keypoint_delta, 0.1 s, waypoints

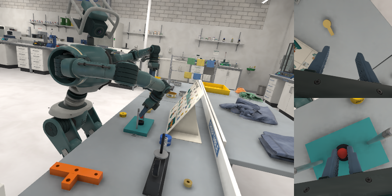R 13 368 921, -45 87 20, 41 0 91, 19. L 57 215 1254, 0 100 -1, -25 1 97, 56. Base. Camera 448, 3 28 96, 99 -11 0

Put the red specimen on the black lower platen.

R499509498501500507497500497 L500500499 B500500500
